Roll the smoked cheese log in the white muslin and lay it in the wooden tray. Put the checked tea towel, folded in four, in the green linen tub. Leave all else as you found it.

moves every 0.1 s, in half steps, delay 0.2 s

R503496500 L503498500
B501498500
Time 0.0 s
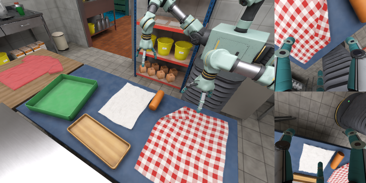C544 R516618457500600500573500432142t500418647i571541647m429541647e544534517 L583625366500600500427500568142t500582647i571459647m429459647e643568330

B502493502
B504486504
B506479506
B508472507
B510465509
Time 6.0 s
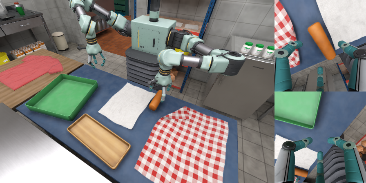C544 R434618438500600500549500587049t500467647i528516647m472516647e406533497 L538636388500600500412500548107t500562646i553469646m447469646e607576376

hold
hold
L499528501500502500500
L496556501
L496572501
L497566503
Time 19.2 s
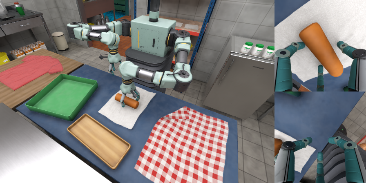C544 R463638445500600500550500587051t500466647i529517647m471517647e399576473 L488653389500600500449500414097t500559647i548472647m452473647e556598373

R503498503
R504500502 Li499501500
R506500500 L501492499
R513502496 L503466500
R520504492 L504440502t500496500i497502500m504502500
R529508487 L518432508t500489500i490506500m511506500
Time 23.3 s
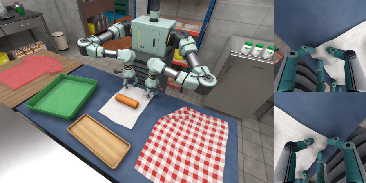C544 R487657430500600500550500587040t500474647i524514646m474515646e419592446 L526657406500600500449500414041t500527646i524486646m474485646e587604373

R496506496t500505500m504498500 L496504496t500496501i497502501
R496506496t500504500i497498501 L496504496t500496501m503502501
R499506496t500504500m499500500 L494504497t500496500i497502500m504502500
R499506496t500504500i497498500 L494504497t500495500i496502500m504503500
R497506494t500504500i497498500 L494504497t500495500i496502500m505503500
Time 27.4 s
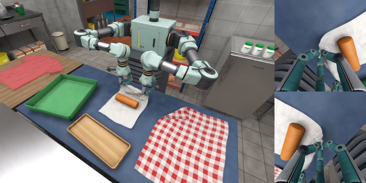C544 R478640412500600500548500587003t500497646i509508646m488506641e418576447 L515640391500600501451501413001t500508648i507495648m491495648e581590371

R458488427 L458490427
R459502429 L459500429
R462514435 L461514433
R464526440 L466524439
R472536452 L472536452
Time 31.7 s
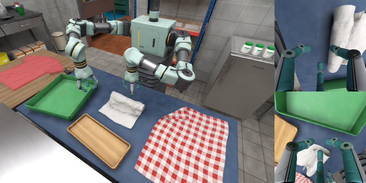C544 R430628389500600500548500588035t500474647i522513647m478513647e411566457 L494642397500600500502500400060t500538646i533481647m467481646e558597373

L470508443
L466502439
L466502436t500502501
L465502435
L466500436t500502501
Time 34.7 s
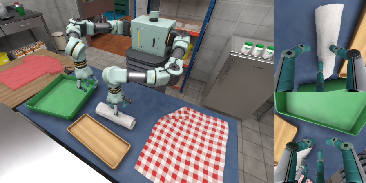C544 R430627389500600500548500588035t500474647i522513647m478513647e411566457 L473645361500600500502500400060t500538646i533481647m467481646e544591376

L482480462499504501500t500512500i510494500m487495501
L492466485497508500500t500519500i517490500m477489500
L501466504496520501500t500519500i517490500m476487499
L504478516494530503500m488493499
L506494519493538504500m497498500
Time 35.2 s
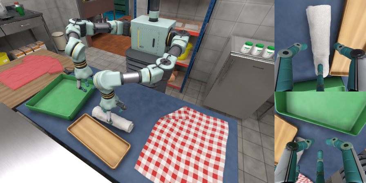C544 R430628389500600500548500588035t500474647i522513647m478513647e411566457 L468641352500600500498500400091t500554647i545474647m452473647e534587380

L505500517493540504500
L505502517491542502500
L505500517493542501500m501500500
L505500517493542501500m501500500
Re505504493 L504498516493540501500e510510496
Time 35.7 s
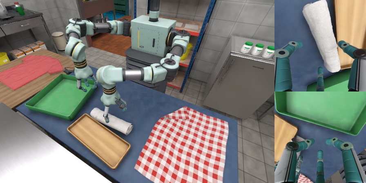C544 R430628389500600500548500588035t500474647i522513647m478513647e411566457 L469641355497600494466493406108t500562647i553470647m445469647e539585377

L504498513493528501500e506508497
Le500508500
hold
hold
hold
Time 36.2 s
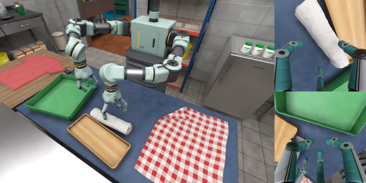C544 R430628389500600500548500588035t500474647i522513647m478513647e411566457 L469641357495599491449489415108t500562647i553470647m446469647e542586376

hold
hold
L501524489500496500500
L500550479501492501500t500496500i497501500m504502500
L498566477501492501500t500495500i497502500m504503500
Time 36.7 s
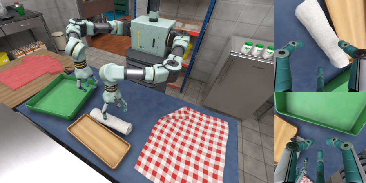C544 R430627389500600500548500588035t500474647i522513647m478513647e411566457 L469641357495599491450489414108t500562647i553470647m446469647e541587377

L501562483500492500500i496502500m504503500
L502550493500496500500t500497500i496502500m505503500
L504540499t500500499i499501500m501501500
L503522503t500499500i496502500m505503500
L503510503t500493500i489507499m512507499
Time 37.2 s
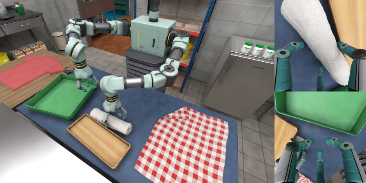C544 R430628389500600500548500588035t500474647i522513647m478513647e411566457 L468655353495600491454490412096t500557646i549472647m452472646e540595378

Lt500500501i501499499m499499500
Lt500497500i499501500m502501500
Lt500491500i494503500m507504500
Li489506500m511506500
Lt500488500i490506500m511506500
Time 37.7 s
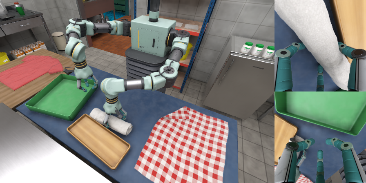C544 R430628389500600500548500588035t500474647i522513647m478513647e411566457 L468657353495599491454490412089t500554647i545474646m456475646e540596378

Lt500488500i496502500m504502500
Lt500495500i496503500m504502500
Lt500498499
Lt500492498i490507498m510507498
Lt500486497i484510495m516510495
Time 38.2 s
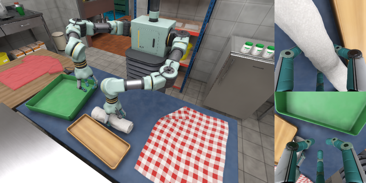C544 R430628389500600500548500588035t500474647i522513647m478513647e411566457 L468657353495599491454490412065t500542647i535479647m467479647e540596378

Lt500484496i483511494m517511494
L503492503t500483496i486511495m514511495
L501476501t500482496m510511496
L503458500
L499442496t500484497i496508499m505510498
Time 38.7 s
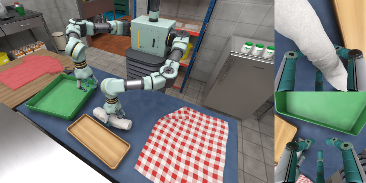C544 R430628389500600500548500588035t500474647i522513647m478513647e411566457 L469657353495600492454490412048t500541646i521483644m480482644e540596378

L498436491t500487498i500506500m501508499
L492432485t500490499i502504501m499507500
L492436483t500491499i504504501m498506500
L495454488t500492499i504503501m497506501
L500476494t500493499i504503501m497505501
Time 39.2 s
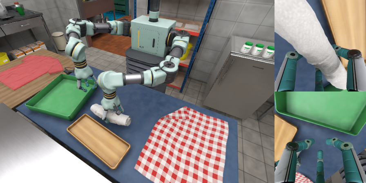C544 R430628389500600500548500588035t500474647i522513647m478513647e411566457 L467643351495600492453490412047t500540647i521483645m479481645e537587378

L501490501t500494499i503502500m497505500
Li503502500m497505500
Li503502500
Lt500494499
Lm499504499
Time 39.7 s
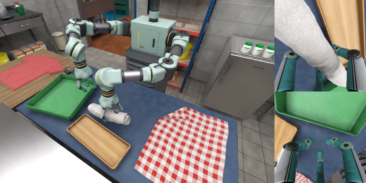C544 R430628389500600500548500588035t500474647i522513647m478513647e411566457 L467641350495600492454490412052t500540647i525482646m476481647e536585379

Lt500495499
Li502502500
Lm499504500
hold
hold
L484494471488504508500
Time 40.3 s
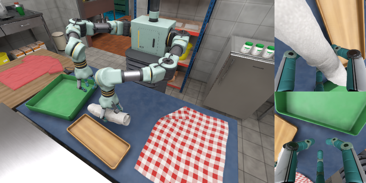C544 R430628389500600500548500588035t500474647i522513647m478513647e411566457 L467641350495600491454490412054t500540647i527481646m474480647e536585379

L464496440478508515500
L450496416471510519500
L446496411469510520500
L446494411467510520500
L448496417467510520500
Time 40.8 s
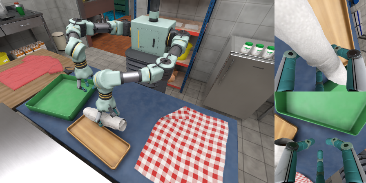C544 R430628389500600500548500588035t500474647i522513647m478513647e411566457 L460641338487597480451476416055t500540647i527481646m474480647e531586382

L460510436474508516500
L478526461483506511500
L498540491494502503500
L511544512501500499500
L519542523504500496500
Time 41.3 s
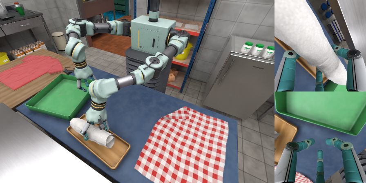C544 R430628389500600500548500588035t500474647i522513647m478513647e411566458 L449644323475590464450456426055t500540647i527481646m474480647e520590388

L520536525504500496500
L518524519
L512516516
L509506510501500501500
L507504507
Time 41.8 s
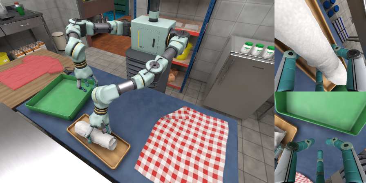C544 R430628389500600500548500588035t500474647i522513647m478513647e411566458 L452653326477591466449459425055t500540647i527481646m474480647e523595387

L507502507t500499500i506500501m495500501
L507500507t500508500i514494501m485495501
L508498509t500514499i520491500m479491500
Lt500514499i520490500m478490500
L508498506t500510499i518490500m482490499
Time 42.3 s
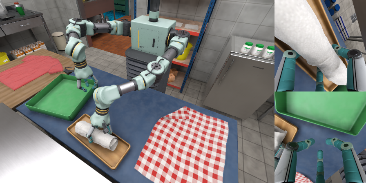C544 R430627389500600500548500588035t500474647i522513647m478513647e411566457 L452654327477591467449459424065t500546647i532481646m468481647e525596385

L508496509t500503500i514491500m487491499
L513476515i511492499m490493498
L520454522t500498500i507493499m494495499
R501494501500502500500 L527432527501498499500t500499500i500498500m502500500e538474476
R500488503500504500500t500496500i504502500m497502500 L534424531504494499500i495503501m506503501
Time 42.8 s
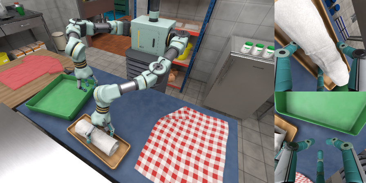C544 R430628389500600500548500588035t500474647i522513647m478513647e411566457 L453652328477592467449460424105t500557647i554469646m446469646e530594382

R496478504499512501500t500495500i504503500m496502500 L548424532513486499500i494504501
R493470504499520501500t500497500i503502500 L567424531518478499500t500498500i496503500m504503501
R490462504500528500500t500490500i509505500m491505500 L579428530524472497500t500492500i491505500m510506500
R490458504500530500500t500490500i509505500m491505500 L585428531526468495500i490506500m511506500
R488458505500530500500 L582432531526468493500t500493500i489506500m510506500
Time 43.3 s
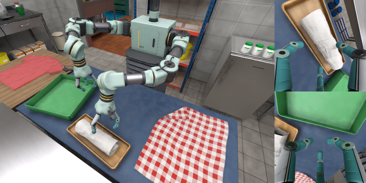C544 R428624389500600500555500583044t500470647i526515647m474515647e411564458 L463636335480594472456466417096t500555647i549471647m451472647e543585376

R488460505500528500500 L579434530524468494500t500495500i490506500m505503500
R488462505500526500500 L575438529523470493500t500496500i496503500m504503500
R488464505500526500500 L575440526520470492500t500496500i496502500m504503500
R490462504500526500500 L575440526522470491500t500495500
R490462504500526500500 L575440526520470490500t500499500i498501500m502501500
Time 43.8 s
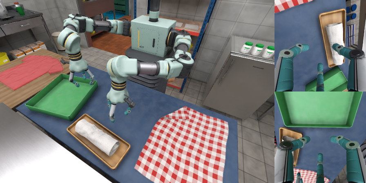C544 R426616390500600500573500569063t500460647i534520647m466520647e411559460 L481621341490598486477484404071t500545647i537479647m462478646e554574373

R491464505500526500500 L574440527520470490500t500494499i492505499m507504499
R491466505500524500500 L570444526517472489500t500497499i497502499m503502499
R494476505500518500500 L547460519512482492500t500492499i492505498m509505498
L524478511t500501501i504498501m497498501
R500496503 L507494505501498499500t500502501
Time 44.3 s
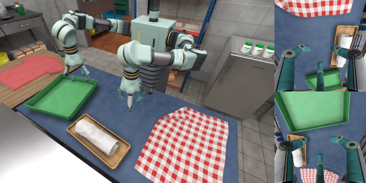C544 R423609390500600500584500554063t500460647i535520647m466520647e412556460 L496610347498600498497498400058t500539646i531482646m468482646e562567373

hold
hold
hold
B499505500
B497513500
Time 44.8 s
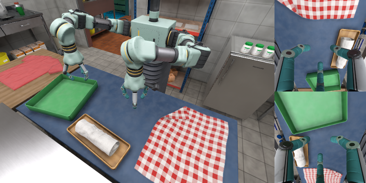C544 R423607390500600500586500551063t500460647i535520647m466520647e412555460 L499608348500600500501500400063t500539647i534480647m466480647e564565373

B494523500
B492531500
B490540501
B489548501
B487555501
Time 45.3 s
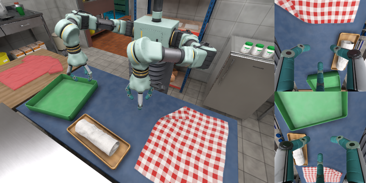C544 R433607388500600500586500551063t500460647i535520647m466520647e425555457 L509608345500600500501500400063t500540647i534480647m465480647e577565369

B486559500
B485563501
B484567501
B483569501
B483569501
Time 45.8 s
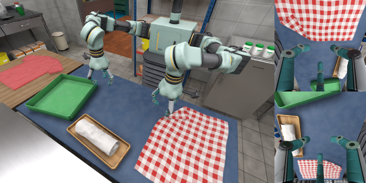C544 R464607379500600500586500551063t500460647i535520647m466520647e457555448 L540608336500600500502500400063t500540647i534480647m465480647e608565361

B483568501
B484566501
B485563500
B487558501
B488552501
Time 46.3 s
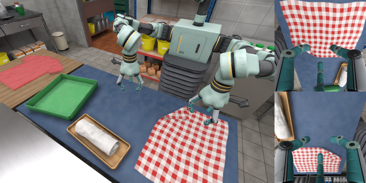C544 R500607369500600500586500552063t500460647i535520647m466520647e492555438 L577608326500600500502500400063t500540647i535480647m465480647e644565351

B489545501
B491537500
B493528500
B495519500
B498510500
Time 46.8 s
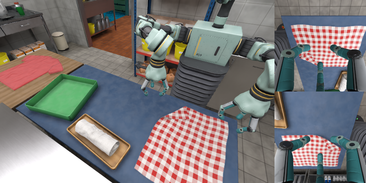C544 R525607362500600500586500552063t500460647i535520647m466520647e514555432 L602608319499600500502500400063t500540647i535480647m465480647e666565345

hold
hold
hold
hold
hold
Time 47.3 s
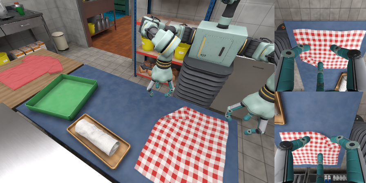C544 R527608361500600500586500552063t500460647i535520647m466520647e517555431 L604608318500600500502500400063t500540647i535480647m465480647e669565344

hold
hold
hold
R500502503500502500500 L501502501500502500500
R500518494500516500500 L502518493500516500500
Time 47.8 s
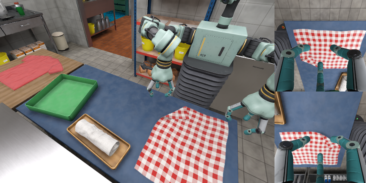C544 R528607361500600500586500552063t500460647i535520647m466520647e517555431 L605608318500600500502500400063t500540647i535480647m465480647e669565344

R501538486500532500500 L504538483500532500500
R500554479500544500500 L504552478500544500500
R500558476500548500500 L504558475500548500500
R500558476500548500500 L504558475500548500500
R500558479500548500500 L504556475499546501500
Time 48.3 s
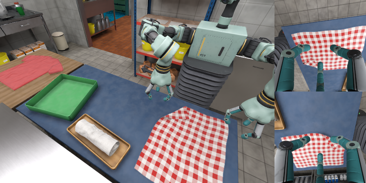C544 R528615358500600500594500534063t500460647i535520647m466520647e517561427 L605615315500600501482501402063t500540647i535480647m465480647e669569343

R500558479499546501500 L505556476499546501500
R500558479499546501500 L505558476499546501500
R500558479499546501500 L505558476500548500500
R498558477500548500500 L502556476500548500500
R498558477500548500500 L502556476497548500500
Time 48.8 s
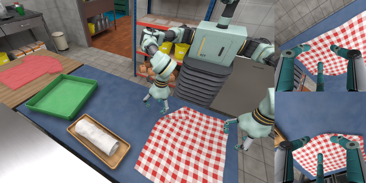C544 R527628352500600500600500498063t500460647i535520647m466520647e519571422 L606628309500600501448500415063t500540647i535480647m465480647e668576343

R498558477500546500500 L502556476499546501500
R499558482500544500500 L504558478499544501500
R501558483499540501500 L504558480500540500500
R499560487499532501500 L503562486499532499500
R500562492497520500500 L502562490500520500500
